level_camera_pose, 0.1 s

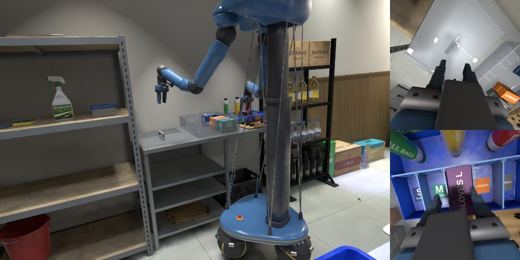R 427 315 2102, -14 94 31, 90 0 43, 69. L -258 158 1729, -13 99 11, 62 0 78, 42. Base. Camera 1234, -2 22 98, 100 7 0
R607579776486594531590500543069 L436540682487599511562500578042 B500500500

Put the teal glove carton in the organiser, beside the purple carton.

R600577765482595527580498560066 L435540682487599511562500578042
